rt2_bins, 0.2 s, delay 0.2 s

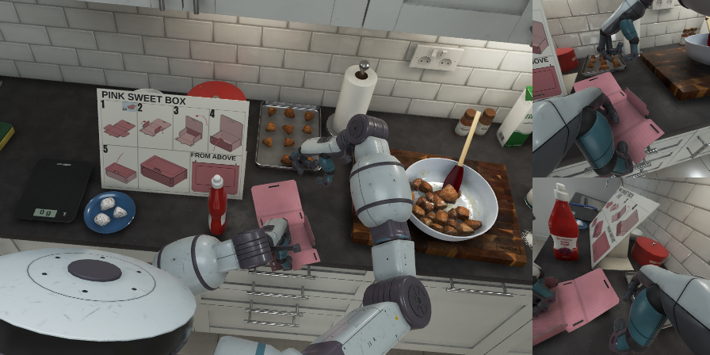R 791 -239 987, -19 2 -98, 42 91 -6, 24, tips 24 26 133, 25 88 135, 8 54 93. L 575 -222 912, 3 -41 -91, -98 -20 6, 25, tips 24 -26 134, 25 -89 134, 8 -54 93. Camera -104 -209 2121, 60 7 -79, 20 -98 7

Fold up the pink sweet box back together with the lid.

0 127 120 126 134 150 116 202 128 128 128 128 128 128 128 128 128 128 128 128 128 128 128 193 128 128 128 128 128 128 128 128 128
